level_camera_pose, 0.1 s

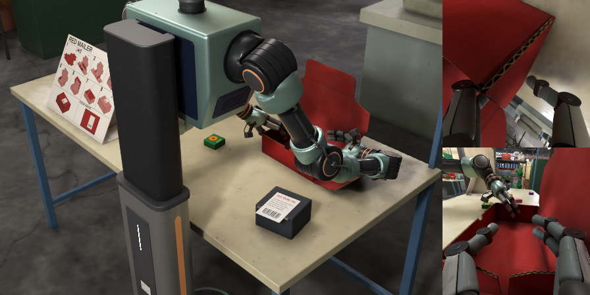R 308 950 1569, -67 8 74, 73 -11 67, 54, tips 0 -37 146, 12 33 147, -12 34 147. L 178 1010 1710, 75 65 6, -54 57 62, 32, tips 0 24 144, 12 -25 146, -12 -24 147. Base. Camera 1048, -1 52 85, 100 3 0
R577738642433508574573489567054t500500500i500500500m500500500 L545752678575565506446557562032t500500500i500500500m500500500 B500500500

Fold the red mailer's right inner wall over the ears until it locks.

R577734640432511572570483569051t500502500 L544750678571570503446553565040t500504500i500497500m500495499
